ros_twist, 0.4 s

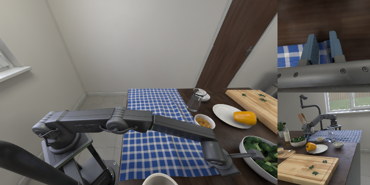R 434 -610 23, 52 -45 -73, -66 -75 0, 24. Camera 83 -440 492, 59 55 -59, 69 -73 0

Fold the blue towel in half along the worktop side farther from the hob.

twist: {linear: {x: 0.001, y: -0.001, z: 0.000}, angular: {x: 0.00, y: 0.01, z: 0.00}}
gripper: {position: 0.007}
